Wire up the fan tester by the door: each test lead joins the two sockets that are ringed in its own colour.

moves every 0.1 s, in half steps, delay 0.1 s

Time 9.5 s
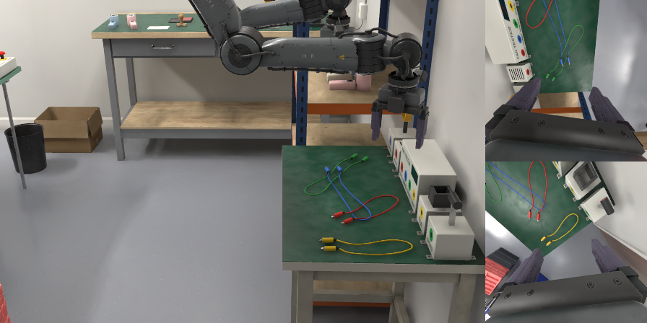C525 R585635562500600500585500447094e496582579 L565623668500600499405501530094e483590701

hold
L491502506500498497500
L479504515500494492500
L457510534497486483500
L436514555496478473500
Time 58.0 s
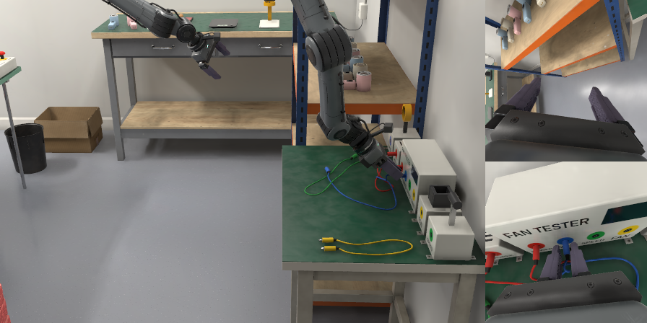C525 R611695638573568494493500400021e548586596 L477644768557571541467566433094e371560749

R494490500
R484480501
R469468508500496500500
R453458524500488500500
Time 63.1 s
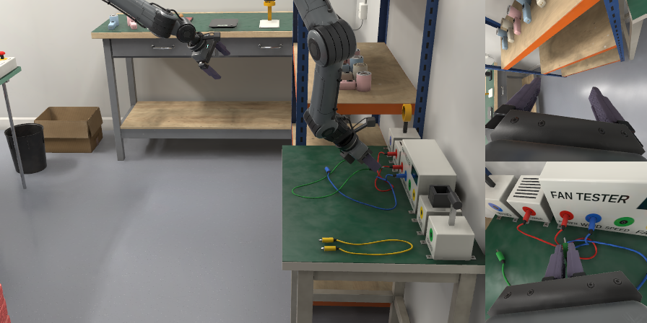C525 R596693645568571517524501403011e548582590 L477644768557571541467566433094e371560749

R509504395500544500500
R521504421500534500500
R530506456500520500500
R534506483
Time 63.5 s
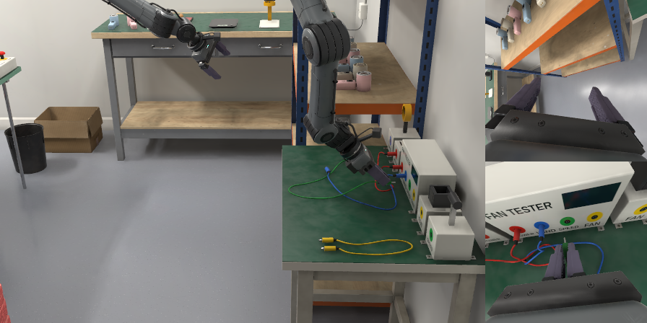C525 R599694624571570496494500400011e544580585 L478644768557571541467566433094e371560749

R528504497
R517500497499500501500
R507500499
hold
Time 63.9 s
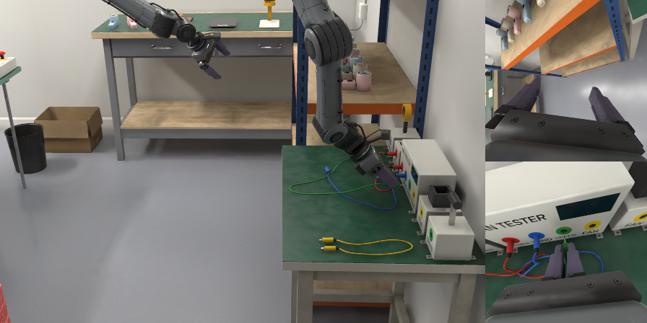C525 R604694623570571495493500400011e546580586 L478644768557571541467566433094e371560749

hold
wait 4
R509500497
R516498496
R517498497
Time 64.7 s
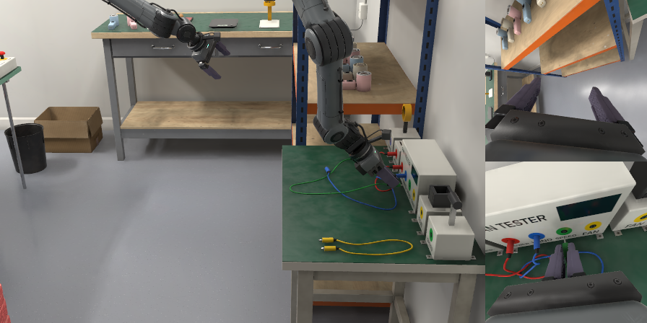C525 R605695623570571495493500400011e546580586 L477644768557571541467566433094e371560749

R513500499
R511500500
R511498500
R516498499500500497500
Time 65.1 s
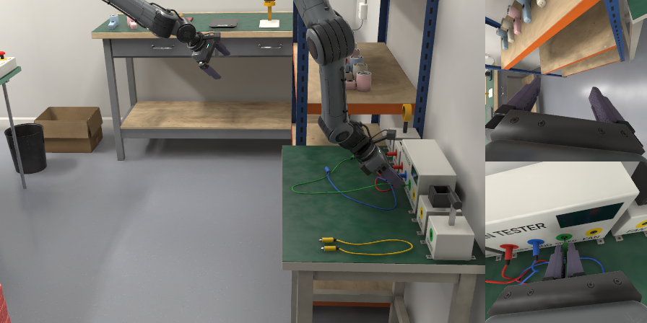C525 R608694623570571495493500400011e547580586 L477644768557571541467566433094e371560749

R518496499
R523494497
R528492497500502494500
R531490497
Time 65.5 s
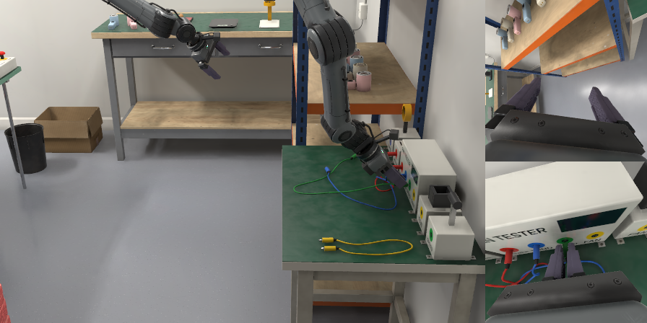C525 R610694623570571495493500400011e548580587 L477644768557571541467566433094e371560749

R535490496
R542488495500500492500
R545486495
hold
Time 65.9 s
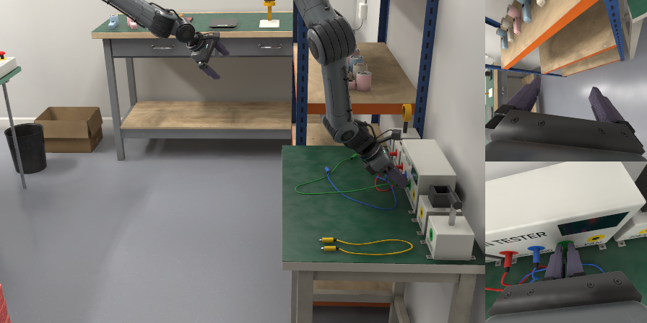C525 R611694623571571495493500400011e548580587 L477644768557571541467566433094e371560749

hold
hold
R530490496500502492500
R517494497500502494500
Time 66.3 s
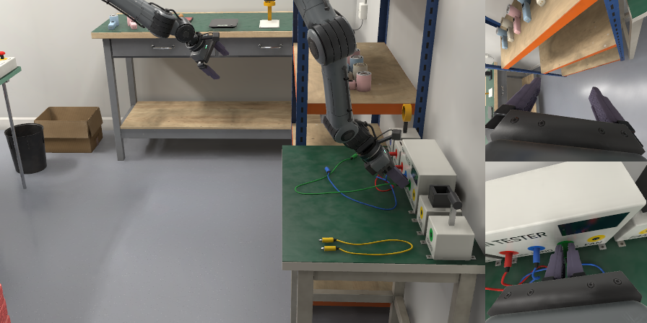C525 R611694623570571495493500400011e548579587 L476644768557571541466566433094e371560749

R506498500500500497500
R496500501500500500500
R494502500
hold
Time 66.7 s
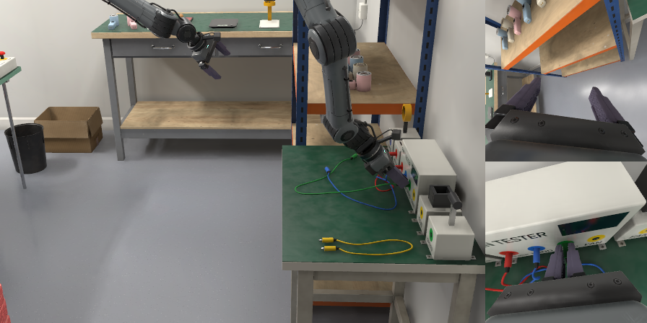C525 R611694623571571495493500400011e548580587 L478644768557571541467566433094e371560749

hold
R494502500500500500510
hold
hold
hold
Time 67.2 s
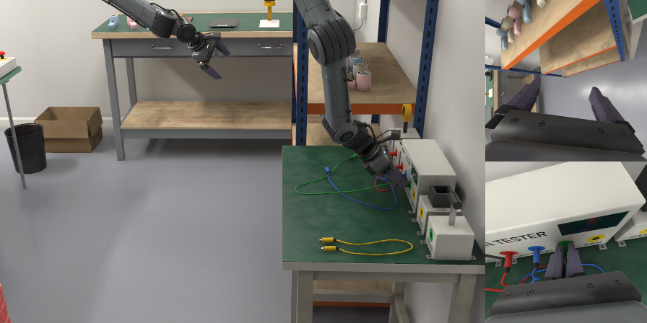C525 R611694623571570495493500400011e548580587 L478644768557571541467566433094e371560749

hold
hold
R496494501500500500509
R490486501
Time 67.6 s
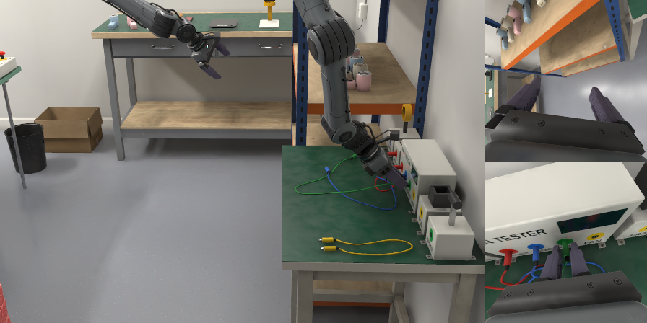C525 R610695623571570495493500400021e547580587 L477644768557571541467566433094e371560749

R482476498500502500500
R473466493500508500500
R469464486500518503500
R466472474500532503500
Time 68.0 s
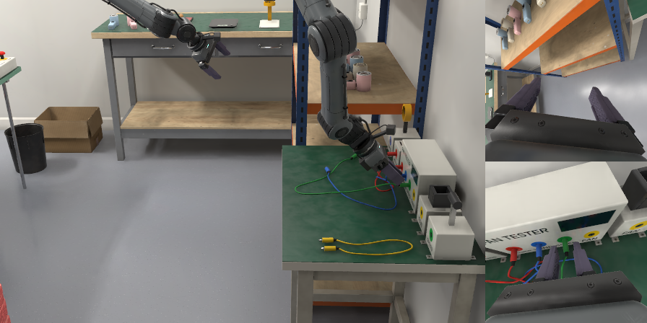C525 R606689622571570493490500401030e547577584 L478644768557571541467566433094e371560749

R468480464500544500500e490498493
R466486460500550500500
R468488459501554501500
R466490457501556501500
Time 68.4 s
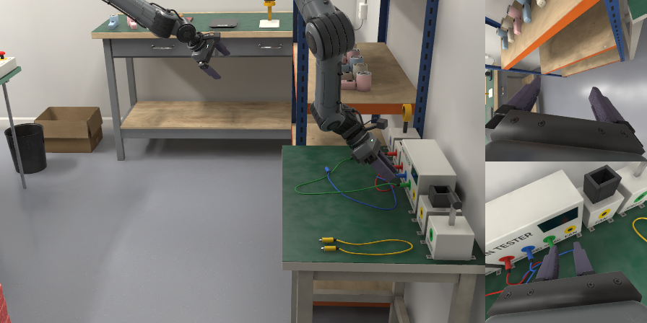C525 R599684615564571472461500408030e545576581 L478644768557571541467566433094e371560749

R466490457500554503500
R465490459501554501500
R465492459501554501500
R464494460501554501500
